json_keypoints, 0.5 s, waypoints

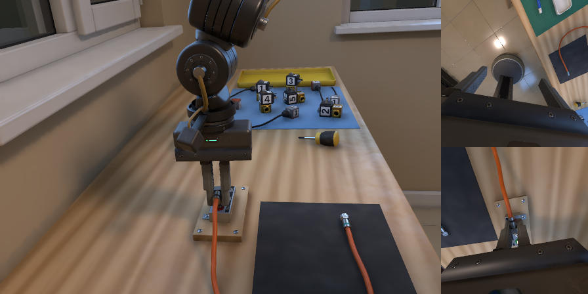R 545 -504 52, 0 0 -100, 74 -67 0, 12. L 457 -4 306, 0 0 -100, 0 -100 0, 110. Camera 843 -66 370, -53 -75 -40, -80 60 -6
{"right": {"points": [544.7, -504.7, 172.1, 533.1, -493.8, 52.1, 556.7, -515.1, 52.1]}, "left": {"points": [456.6, -4.2, 426.0, 456.6, -69.2, 306.0, 456.7, 60.8, 306.0]}}

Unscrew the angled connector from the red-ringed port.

{"right": {"points": [544.7, -506.2, 171.4, 527.5, -489.9, 51.5, 562.1, -521.5, 51.4]}, "left": {"points": [457.0, -4.4, 425.8, 457.0, -69.4, 305.8, 457.0, 60.6, 305.8]}}
